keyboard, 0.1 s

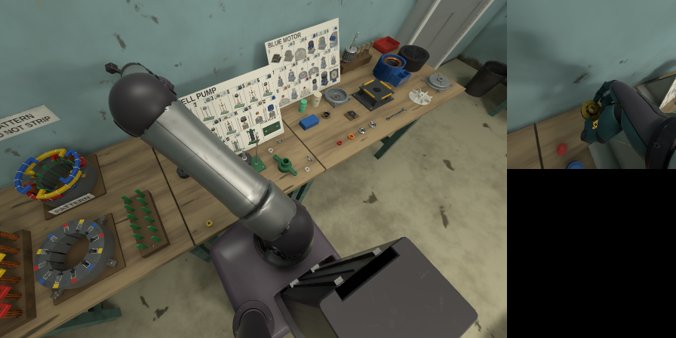R -371 585 652, -26 96 7, 27 0 96, 24, tips 16 20 106, 16 74 108, 6 45 63, -10 42 56, -22 42 51. Base. Head -31 60. Camera 779, 0 87 50, 100 0 0

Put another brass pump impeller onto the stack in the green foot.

> d1 r19 s1 q4 x15 middle 0 0 1 ring 0 0 1
